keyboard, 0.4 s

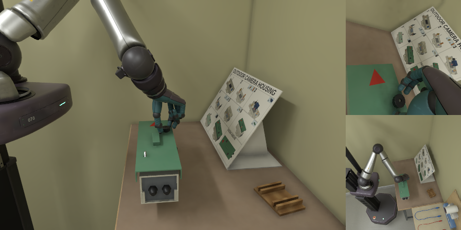R -20 293 678, 1 100 1, 63 -1 78, 37, tips 15 20 124, 24 71 125, 6 72 125, -10 40 66, -21 39 59. Base. Camera 455, 0 35 93, 100 0 0

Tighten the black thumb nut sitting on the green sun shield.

> a1 s1 x13 thumb 0 4 0 index 0 -6 0 middle 0 -6 0
